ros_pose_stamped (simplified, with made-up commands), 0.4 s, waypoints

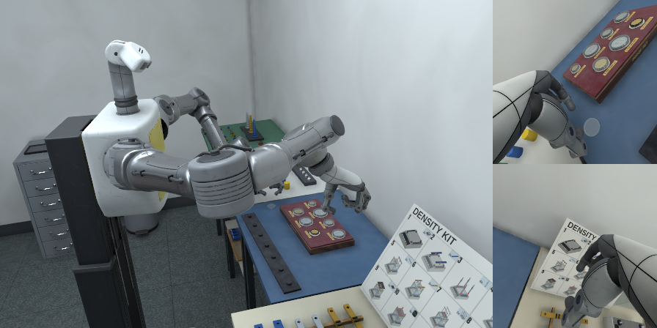R 620 -264 293, 0 0 -100, 99 -11 0, 30, tips 14 19 122, 16 83 123, 7 47 80, -11 43 71. L 487 304 58, 4 0 -100, -99 16 -4, 18, tips 16 -27 122, 18 -75 124, 7 -47 80, -11 -44 71. Base. Camera 336 -1167 851, 4 91 -40, 100 -7 -6
right_pose: {position: {x: 0.6204, y: -0.2641, z: 0.2933}, orientation: {x: 0.745, y: 0.667, z: 0.001, w: 0.000}}
right_gripper: {position: 0.0298}
right_thumb: {thumb_x: 0.0145, thumb_y: 0.0189, thumb_z: 0.1220}
right_index: {index_x: 0.0164, index_y: 0.0825, index_z: 0.1233}
right_middle: {middle_x: 0.0071, middle_y: 0.0471, middle_z: 0.0797}
right_ring: {ring_x: -0.0105, ring_y: 0.0435, ring_z: 0.0711}
left_pose: {position: {x: 0.4872, y: 0.3043, z: 0.0582}, orientation: {x: -0.647, y: 0.762, z: -0.014, w: 0.013}}
left_gripper: {position: 0.0182}
left_thumb: {thumb_x: 0.0157, thumb_y: -0.0267, thumb_z: 0.1225}
left_index: {index_x: 0.0176, index_y: -0.0748, index_z: 0.1240}
left_middle: {middle_x: 0.0069, middle_y: -0.0474, middle_z: 0.0801}
left_ring: {ring_x: -0.0109, ring_y: -0.0437, ring_z: 0.0712}
base: {forward: 0.0000, left: 0.0000, turn_left: 0.000}

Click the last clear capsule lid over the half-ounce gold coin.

right_pose: {position: {x: 0.6207, y: -0.2643, z: 0.2930}, orientation: {x: 0.745, y: 0.667, z: 0.001, w: 0.000}}
right_gripper: {position: 0.0304}
right_thumb: {thumb_x: 0.0145, thumb_y: 0.0180, thumb_z: 0.1223}
right_index: {index_x: 0.0160, index_y: 0.0819, index_z: 0.1233}
right_middle: {middle_x: 0.0071, middle_y: 0.0471, middle_z: 0.0794}
right_ring: {ring_x: -0.0106, ring_y: 0.0434, ring_z: 0.0707}
left_pose: {position: {x: 0.4872, y: 0.2999, z: 0.0090}, orientation: {x: -0.646, y: 0.763, z: -0.012, w: 0.008}}
left_gripper: {position: 0.0181}
left_thumb: {thumb_x: 0.0159, thumb_y: -0.0269, thumb_z: 0.1225}
left_index: {index_x: 0.0176, index_y: -0.0741, index_z: 0.1241}
left_middle: {middle_x: 0.0069, middle_y: -0.0474, middle_z: 0.0802}
left_ring: {ring_x: -0.0109, ring_y: -0.0437, ring_z: 0.0715}
base: {forward: -0.0001, left: 0.0000, turn_left: 0.000}
